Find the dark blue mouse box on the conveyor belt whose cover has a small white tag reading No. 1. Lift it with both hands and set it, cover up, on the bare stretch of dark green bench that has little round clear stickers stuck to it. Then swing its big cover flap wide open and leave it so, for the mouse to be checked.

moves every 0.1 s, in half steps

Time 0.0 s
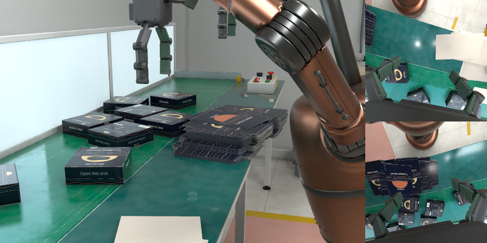C514 R533517605500600500472500404138e585493661 L481534498500600500471500404138e546509452

R500500500500500500460 L500500500500500500460
R490504499499502501460 L494502503501500501460
R472510498496504502460 L486508509503498500460e486510503
R445522497493510502460 L474516516507496498460e478514506
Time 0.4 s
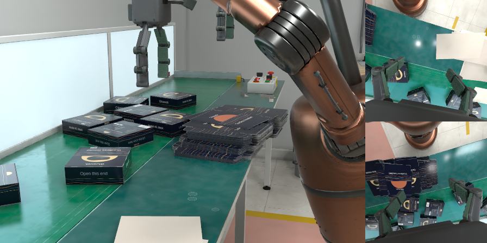C514 R530518605499600499470499405121e585493661 L480534499500600501472501404118e545509452

R419532495490514505460 L461524524510494498460e475512512
R398542491486520506460 L450532530514492500460
R384550489482524508460 L443538534517490500460
R375556489478530509460 L437544537523488499460
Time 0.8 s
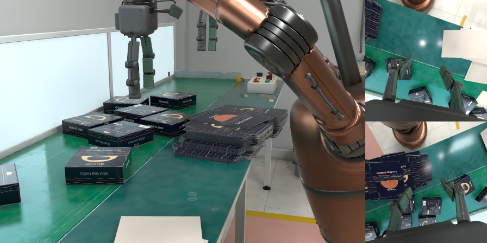C514 R517523604497600492462492408090e578497659 L473539503501600507476507403087e541511454

R371562488476532511460e452540501 L436548539525488499460
R372566486473536513460e459540508 L437550540528486499460
R377566485472538515460 L442550538528486499460
R384566486471540514460 L444550535528486499460
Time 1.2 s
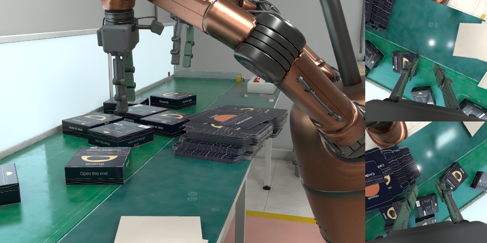C514 R494535601488597479444476421049e570504660 L462548510501597524484523404046e536514456

R388568487471540514460 L446552534528484499460
R395568486471540514460 L450552532528484499460e487526490
R399568484471540514465 L454552531531484499467e488524489
R405568484469540515500 L456554529531484499500
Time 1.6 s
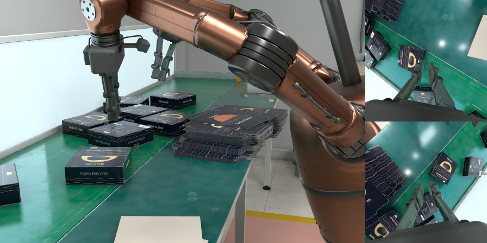C514 R477546599476592468431461439013e565511663 L454556515499592539492538408010e534518455

R408572484469540515500 L456556529530484501500
R410576484471540514500 L458560529528484499500
R415578483469540512500e485542524 L461560529528484499500
R416582481469540512500 L463562528530484498500
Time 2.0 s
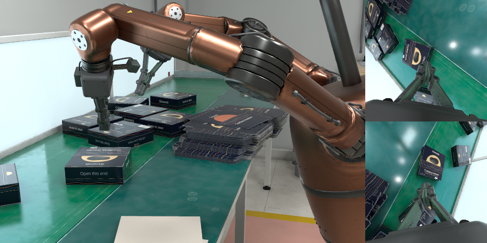C514 R462559596462584461423448463000e561519666 L447566520496585552500552415000e532523453

R417588480468540514500 L463566528530484498500
R419596478471540514500 L463574528530484498500
R419606478471538514500 L465580528528486499500
R426606477475534512500 L468582528525488499500e490534490
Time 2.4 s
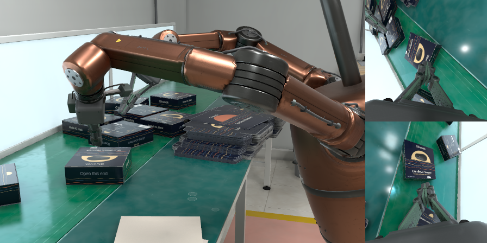C514 R449574593448574458422439489000e557526668 L441578524492576565508565425000e530529451

R436604475479526510500 L472580523520490499500e490528496
R447594477486518506500 L478572520513492501500e484528499
R460580481 L483560515e486530498
R473556485 L489542512e489526497
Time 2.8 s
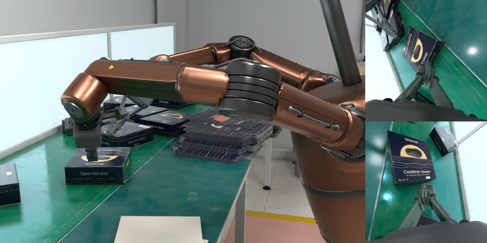C514 R440589589442570458423436501000e552535666 L437590527490571570510570430000e527534450

R486530492 L494524506
hold
hold
hold
R500502500 L501502501
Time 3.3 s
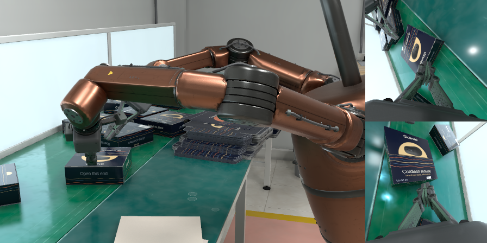C514 R439592589442569458423436502000e550537665 L437592528489571570510570430000e527536450

R501516496499500501500 L502514504
R503530491 L503528508501500499500
R503540489500502503500 L502540513
R503542489 L502544513501502499500
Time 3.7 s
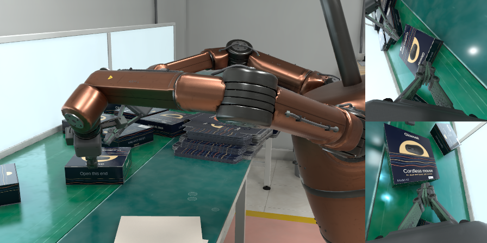C514 R439596588441569458424436502000e549539665 L437595529489571570511571430000e526537450

R503536489 L502536513
R501528490 L502528510
R501522493 L502522507
R501516493 L503516506
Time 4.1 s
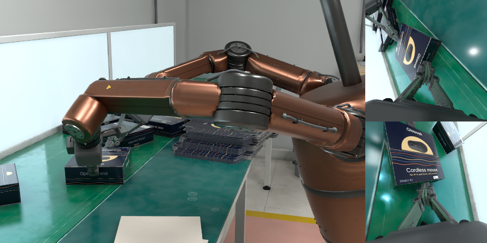C514 R439601586440568458424435502000e548540664 L437601531490570570510571430000e524539451

L502510504
R501504499
hold
hold
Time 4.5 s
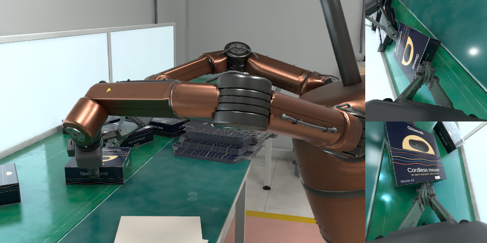C514 R439602586440568458424435502000e548541664 L437602531490571570510571430000e524539451

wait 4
R501496501 L503498500
hold
hold
hold
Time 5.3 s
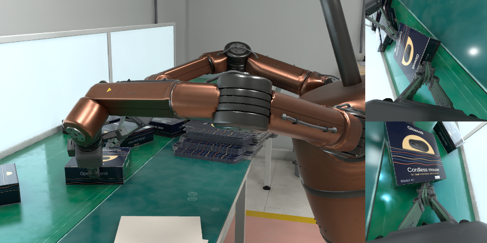C514 R439602586440568458424435502000e548541664 L437602531490571570510571430000e524539451

L500498500
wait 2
R501498499 L501498501
R500500492 L502500507
R501500484499498499500 L502500513499498501500
R499500480 L500500517
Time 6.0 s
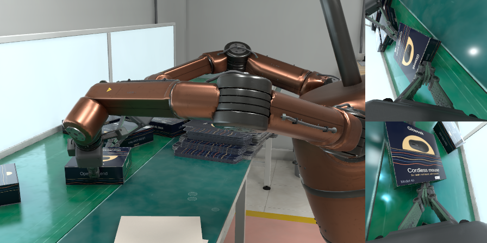C514 R439602585440569458424435502000e548540663 L437602532490571570510571430000e524539451

R499500477 L501500520
R501500479 L500500517
R502500483 L500498514
R504494484 L502494513
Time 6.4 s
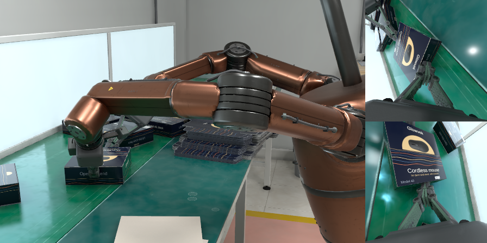C514 R439602585440569459424436502000e548540663 L437602532489571569511570429000e524539451

R504488484 L500486511
R504476484 L500474511
R504462484 L503462511
R504452487 L503454511
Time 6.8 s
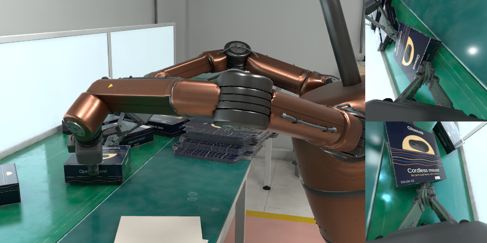C514 R439600585441569459423436502000e548539663 L437600532489571569511570429000e525538451

R504450487 L502450513
R504454487 L502454513
R504460487 L502460513
R502472486
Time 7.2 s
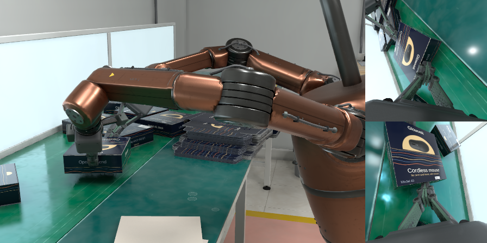C514 R439593585441569459423436502000e549537662 L437593532489572569511570429000e525536451

R502482486 L502484513
hold
L502494513
hold
hold
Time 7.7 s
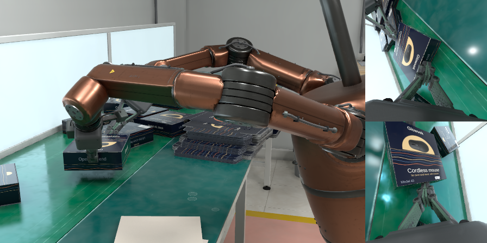C514 R439591585441569459423436502000e549536662 L437591532489571569511570429000e525536451

R512496481497496500500 L514496508
R519496477497492500500 L527496504
R530496471497486500500 L547494497500500500500
R540496466497482500500 L562494493497498500500
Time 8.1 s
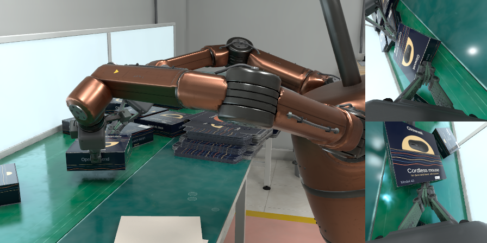C514 R440591584442569457424436501000e549536663 L440591531489572569511570429000e528536448

R550498459497478500500 L576496489
R555496456497476500500 L586496485496496499500
R560494452497474500500 L594494482496496499500
R562494449497474500500 L598494480496496499500
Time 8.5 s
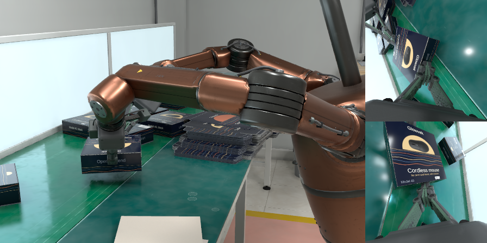C514 R448591580446569451424436492000e551538667 L452591527488574567512568427000e538536439

R564496450499472499500 L598494480496498499500
R565496449499472499500 L598496480496498499500
R565496449499472499500e503512511 L598496480496498499500
R564496447497472500500e500512508 L598496480496498499500
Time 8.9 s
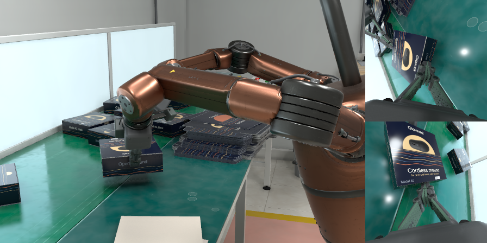C514 R457591574454569445425436482000e552539669 L467591522487576564515565425000e550539430

R565496446497472500500e499514507 L598496480496498499500
R565496446496472499500e499516507 L598496480496498499500
R566496444496472499500 L597496479496498499500
R568496446496472499500 L598496480496498499500e573538464
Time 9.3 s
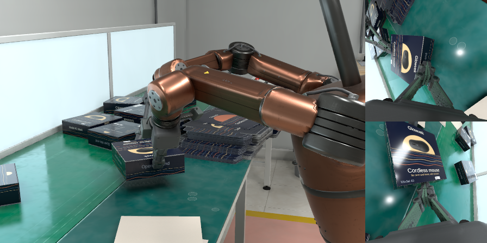C514 R466591568461569439429436472000e552541671 L483590518486578561517562424000e562544422

R566498444497472500500 L596498480496500499500e570544467
R566502444499472499500 L594502482496500499500
R566512444499474499500 L593512483496500499500
R564522447497476497500 L587524483496498499500
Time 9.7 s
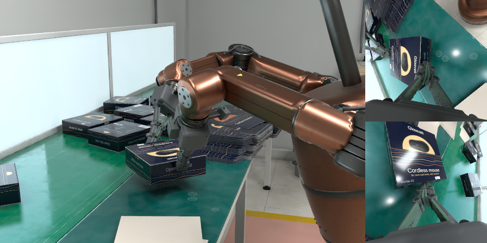C514 R475591561470569435433436463000e552542671 L498591513486580558518560422000e574551417

R550538456497480497500 L565538490
R536548468 L540548496
R522546477 L517546502
R515536484 L506536506
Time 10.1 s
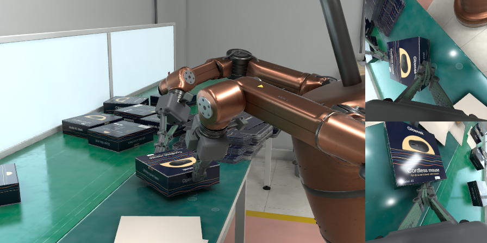C514 R480598558475569433436436458000e550547671 L507598511486581556520558421000e582555415

R511522486 L502522507
R510516487 L500516506
R506508494 L503508500
R501504501 L506504494e511514497
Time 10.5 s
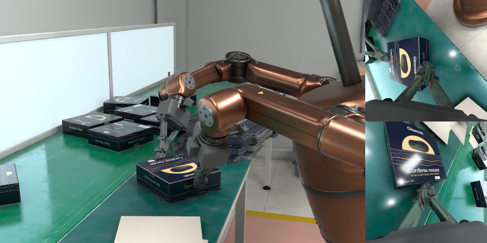C514 R480602557475569432436436458000e550549671 L507601511486581557520558421000e584555415

R500500503 L506500494
L504500496
hold
hold
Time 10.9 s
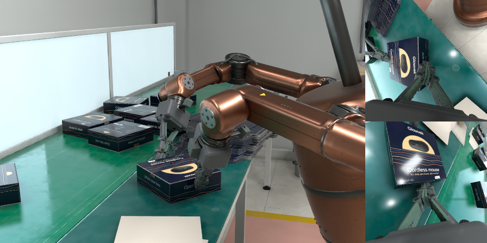C514 R480602557476569431436436458000e550551672 L508601510486581557519559421000e585557415

hold
R505474510502500504500 L497476492497500492500
R512452519503502508500e523456516 L490454485494498480500
R530440520506504511500 L471442484491498466500
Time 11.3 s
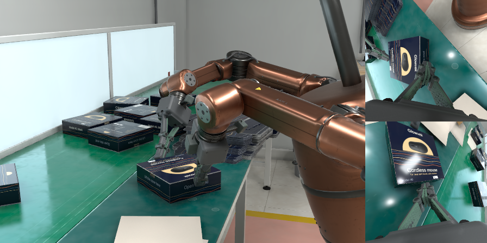C514 R481598559474569432437435458000e551548673 L507597509491583556523556421000e583556415

R549450516509506514500 L454448490488498458500
R561464508509508517500 L439462497487498452500
R568476504509508517500 L429474502486498451500
R574480498509508517500 L425480506487496449500
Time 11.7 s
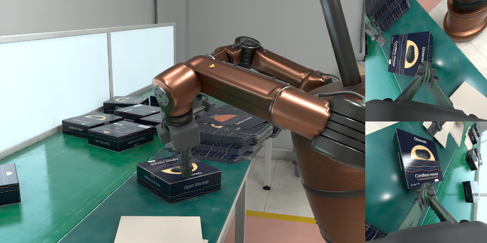C514 R490592561465569437441431457000e558536676 L497591508512586550537543418000e564545421

R576484492510506515500 L422486509486496451500
R579492487510506515500e546394472 L418494516486496451500
R583498479510506515500e548380452 L416500522486496451500
R586504474510508515500e550368426 L413506528486496451500e362464628
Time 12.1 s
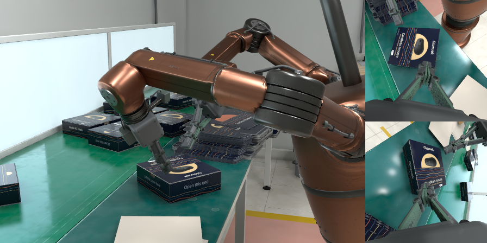C514 R503591558456569442446428456000e565520673 L484590510535582544548525416000e542536436

R587510469510508515500e544380415 L413510531486496451500
R577520468509508514500e525412416 L423518532486496457500
R561528467507506513500e504446424 L437526534488496464500
R536538468506504508500e480480437 L460534531492498473500
